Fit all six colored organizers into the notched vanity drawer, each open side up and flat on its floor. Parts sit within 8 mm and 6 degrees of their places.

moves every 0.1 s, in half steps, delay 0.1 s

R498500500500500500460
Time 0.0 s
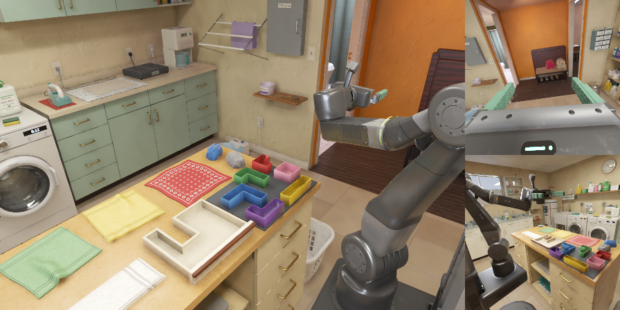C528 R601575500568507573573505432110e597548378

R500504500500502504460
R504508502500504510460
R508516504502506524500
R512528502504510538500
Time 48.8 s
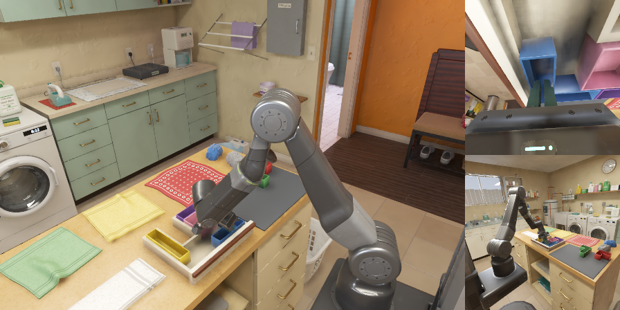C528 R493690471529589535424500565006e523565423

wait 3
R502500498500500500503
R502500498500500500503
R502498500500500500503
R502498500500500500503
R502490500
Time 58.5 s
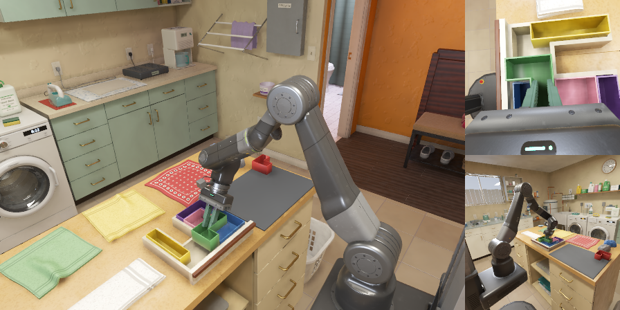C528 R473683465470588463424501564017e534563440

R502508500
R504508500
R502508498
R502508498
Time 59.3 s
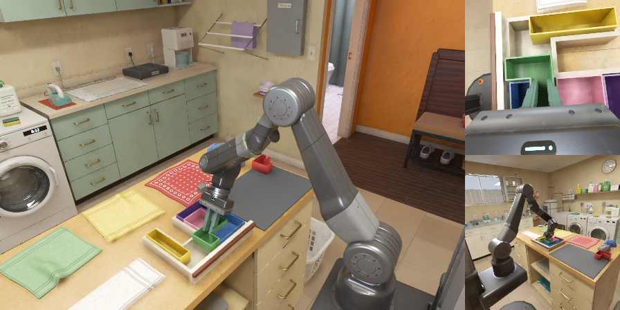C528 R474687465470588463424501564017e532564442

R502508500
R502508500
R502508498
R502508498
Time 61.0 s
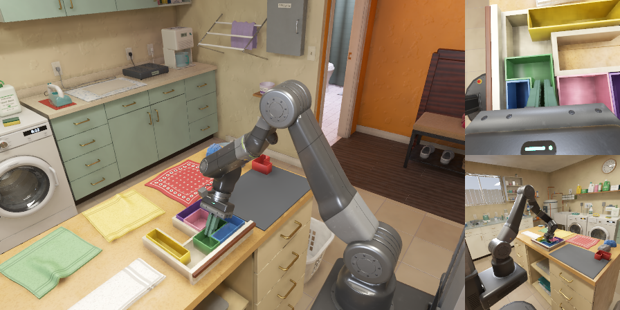C528 R474690465470588463424501564006e531566443

R502498498500500500503
R502500500500500500503
hold
hold
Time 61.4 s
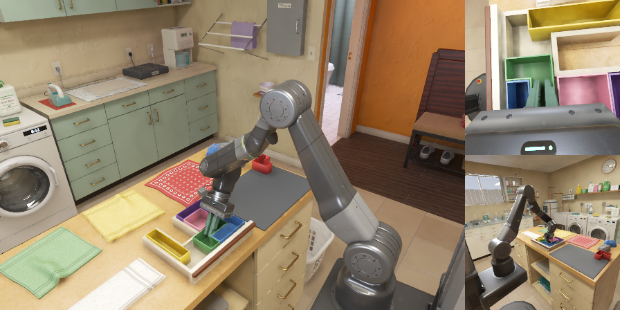C528 R474690466470588464424500564008e531566443

R502498498
hold
R502498498500500502503
R500498500500500502503
R502498500500500500503
R502500498500500500496
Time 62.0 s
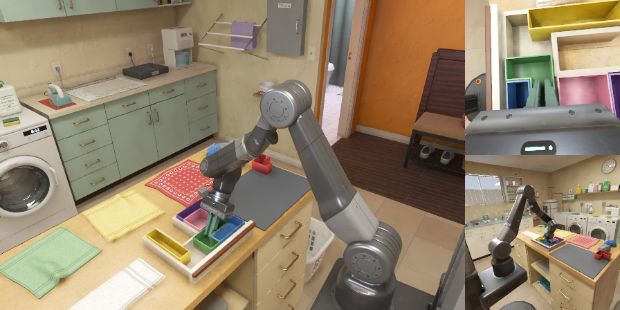C528 R474690466469588464424500564011e531565443

hold
R500492498
R502478500
R502456502
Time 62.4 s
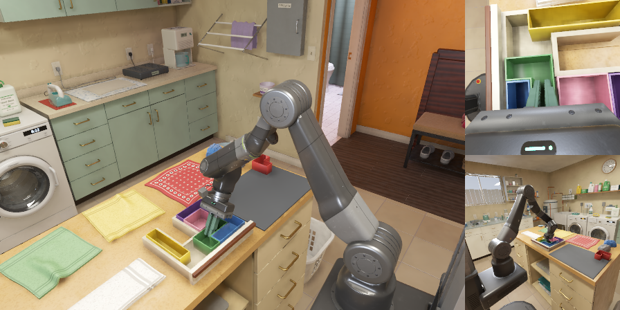C528 R474689465469588463424500564003e532565442

R504426506502502500500
R512412528512504504500
R526420570526506512500
R538440606538508514500
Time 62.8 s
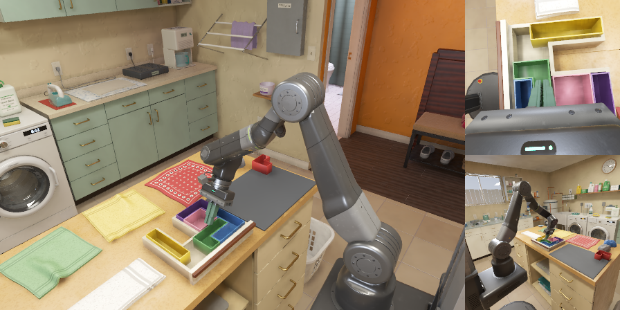C528 R475674470466589470425494566003e543557437

R546462626546510512500
R550478632548510508500
R552486634546510502500
R554490634544510496500
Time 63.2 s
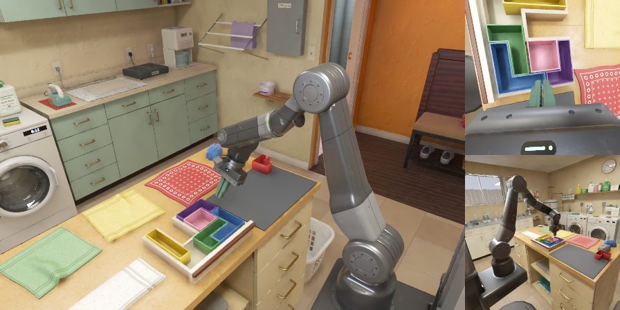C528 R487666501459591506431464563003e552554437

R556496634542510490500
R558498632540510484500
R558500632536510480500
R558500630530510476500
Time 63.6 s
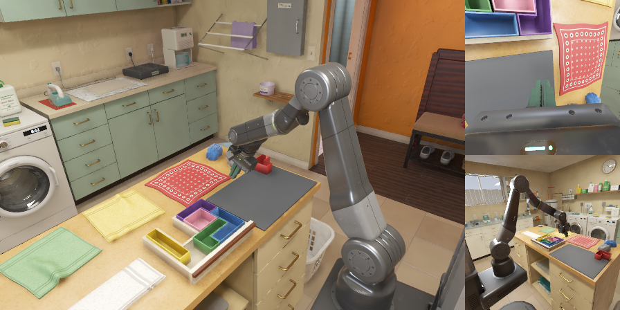C528 R499665530470589534431455557003e551557445

R560504630526508470500
R562506628520508468500
R562508626514510466500
R564508624510512462500
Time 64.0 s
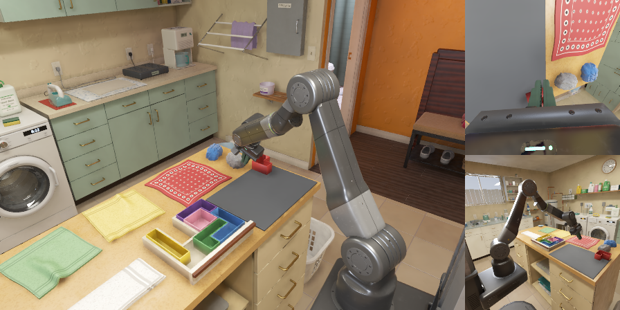C528 R511666554489588547426462555003e548565459

R562512620504510460500
R560516610498510462500
R554520598494510466500
R544524582492508470500
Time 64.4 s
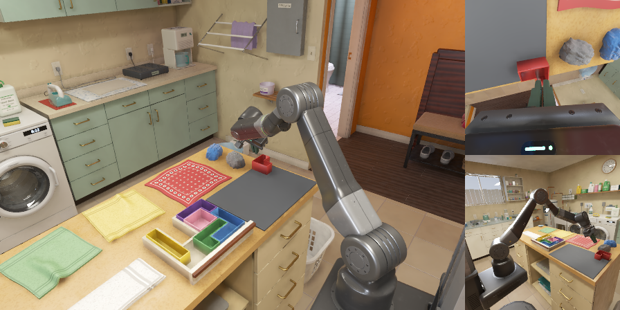C528 R524669579517587547422483560003e543581476

R536532566492506476500
R526534546492506484500
R516532524496504490500
R506524508
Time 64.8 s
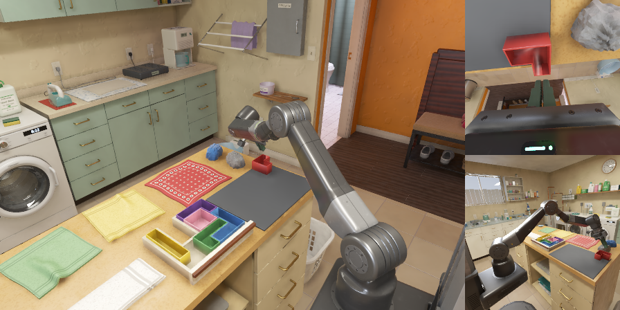C528 R531676593532586539424499565003e540597487

R502510500500500498500
hold
hold
hold
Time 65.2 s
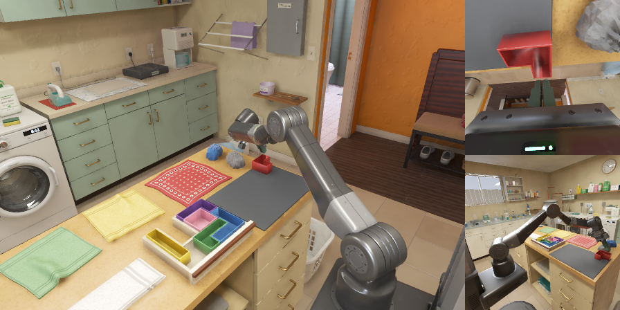C528 R531678593533586539424500565003e540598488

hold
hold
R498498496
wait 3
R502514496
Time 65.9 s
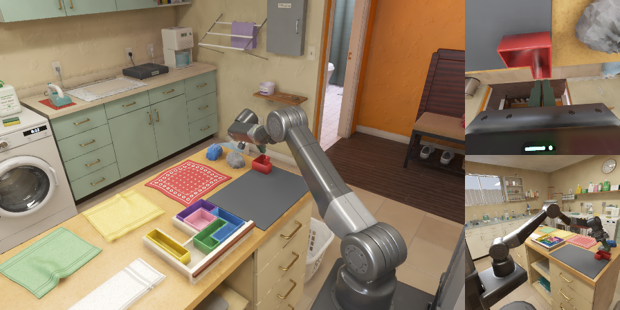C528 R531678593533586539424500565003e540598488

R502532496
R502542498
R500540498
R500530496
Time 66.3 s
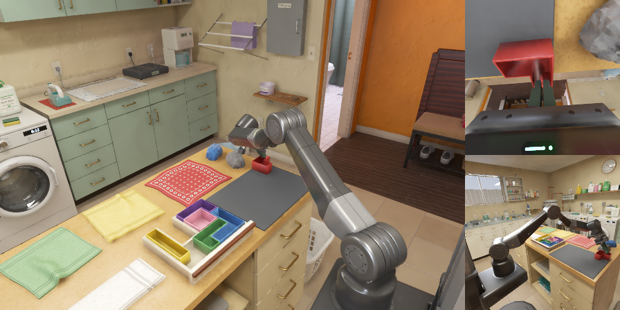C528 R531687593534586539424500565003e539602490

R500520496502500500517
R502510498
R502502498500500500500
hold
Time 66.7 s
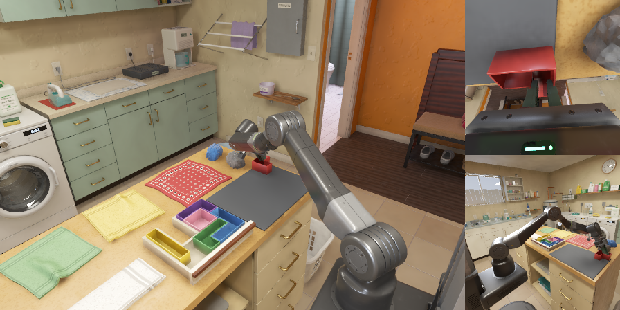C528 R531690593534586539424500565017e539603490

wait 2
R500484496
R500468496
R500440496
R498420492500496500500
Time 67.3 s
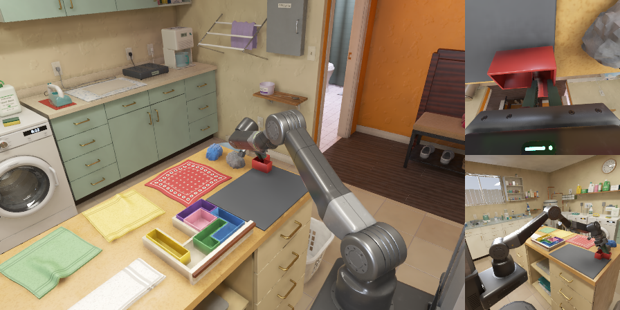C528 R531685593534586539424500565017e540600489

R486416468500482500500
R472430442500466500500
R464448424500456500500
R460466416500450500500
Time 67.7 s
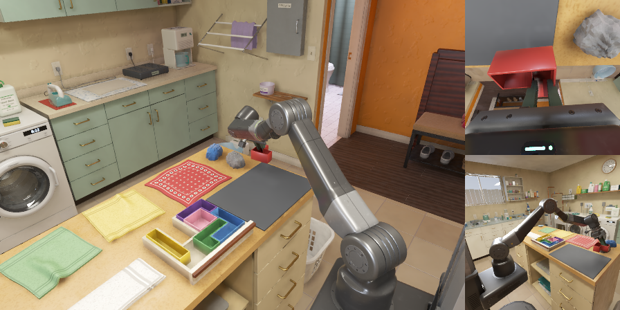C528 R527669585526585545414500550017e542582477

R456478408500444500500
R452484400498442500500
R450486394498440500500
R448490392500438502500
